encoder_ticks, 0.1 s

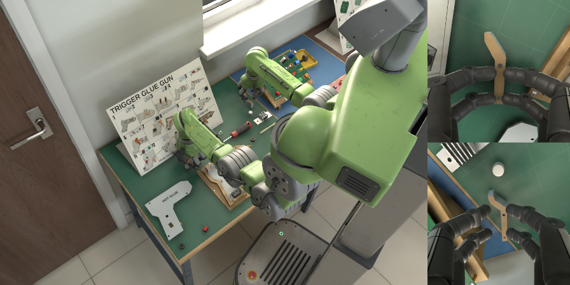R joints 13 -14 61 45 22 -98 -29, 525 -336 821, 16 -17 -97, 70 71 -1, 18, tips 19 -17 147, 18 17 147, -18 18 146, -18 -17 146. L joints -17 9 44 26 29 -95 52, 536 54 758, 0 0 -100, -99 -11 0, 7, tips 18 12 129, 18 -11 130, -18 -11 130, -18 12 130. Torso joints 753. Base. Camera -36 635 2009, 36 -46 -81, -79 -61 0
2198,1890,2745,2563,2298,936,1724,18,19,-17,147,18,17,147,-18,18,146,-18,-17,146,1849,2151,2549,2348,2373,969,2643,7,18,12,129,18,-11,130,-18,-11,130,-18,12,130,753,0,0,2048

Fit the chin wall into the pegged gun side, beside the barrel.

2198,1889,2746,2563,2298,936,1724,18,19,-17,147,18,17,147,-18,18,146,-18,-18,146,1849,2134,2581,2355,2385,941,2654,0,18,7,126,18,-2,125,-18,-1,124,-18,1,124,753,0,0,2048
